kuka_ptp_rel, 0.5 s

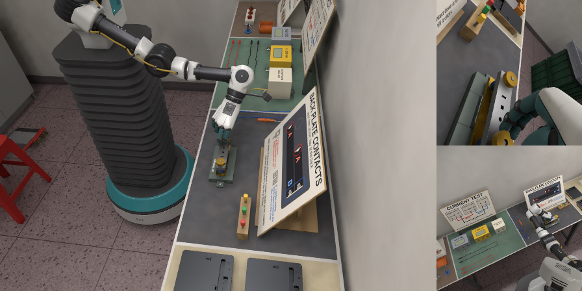R joints 51 3 37 -34 -105 94, 535 -363 93, -22 4 -98, -25 -97 1, 21, tips 14 27 124, 23 64 125, 7 63 125, -10 43 56, -22 42 51. Torso joints 394. Base. Camera 676 -1169 877, -14 69 -71, 99 15 -5

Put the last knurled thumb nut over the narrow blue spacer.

PTP_REL {A1 -10.30, A2 -0.60, A3 18.43, A4 -3.66, A5 5.42, A6 -18.81}
GRIP(29.0)
SET_thumb({thumb_x -3.2, thumb_y -19.5, thumb_z 4.3})
SET_index({index_x 0.6, index_y 12.6, index_z 2.8})
SET_middle({middle_x 0.3, middle_y 12.8, middle_z 3.5})
